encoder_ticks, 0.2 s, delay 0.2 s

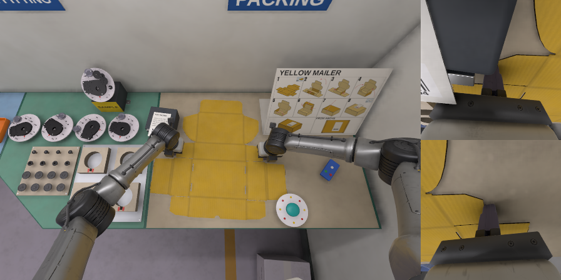R joints 47 48 -94 91 56 -57 64, 413 -295 12, 0 -1 -100, -16 -99 1, 0. L joints 39 14 -66 65 42 -75 27, 513 91 12, 1 1 -100, -33 -95 -1, 0. Torso joints 511. Base. Head -11 69. Camera 215 -11 834, 36 -7 -93, -20 -98 0
2582,2593,976,3078,2681,1405,2776,0,2491,2210,1293,2786,2522,1190,2361,0,511,0,0,2048,1918,2829

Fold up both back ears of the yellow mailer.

2549,2617,986,3150,2488,1426,2909,0,2459,2260,1279,2897,2444,1275,2432,0,510,0,0,2048,1916,2828
